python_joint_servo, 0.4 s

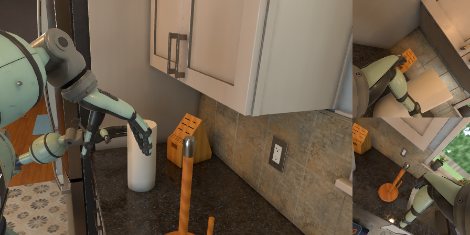R joints 1 132 47 113 -59 79 -131, 386 -238 422, 0 0 -100, 100 0 0, 96, tips 15 -12 123, 21 106 124, 4 106 125, -13 107 122. L joints -12 48 21 135 38 -32 110, 509 323 206, 65 -76 1, -76 -65 1, 96, tips 15 36 106, 21 -130 107, 4 -131 108, -13 -131 105. Torso joints 396. Camera 306 -742 669, 36 87 -33, 93 -37 5
right.servo_j([0.015, 2.301, 0.819, 1.974, -1.037, 1.386, -2.287])
right.gripper.move(0.096)
right.move_thumb(0.015, -0.012, 0.123)
right.move_index(0.021, 0.106, 0.124)
right.move_middle(0.004, 0.106, 0.125)
right.move_ring(-0.013, 0.107, 0.122)
left.servo_j([-0.204, 0.838, 0.363, 2.350, 0.663, -0.558, 1.922])
left.gripper.move(0.096)
left.move_thumb(0.015, 0.036, 0.106)
left.move_index(0.021, -0.130, 0.107)
left.move_middle(0.004, -0.131, 0.108)
left.move_ring(-0.013, -0.131, 0.105)
torso.move(0.396)

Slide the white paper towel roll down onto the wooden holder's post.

right.servo_j([0.014, 2.300, 0.819, 1.973, -1.038, 1.385, -2.289])
left.servo_j([-0.144, 0.820, 0.309, 2.346, 0.627, -0.590, 1.930])
left.move_middle(0.004, -0.130, 0.108)
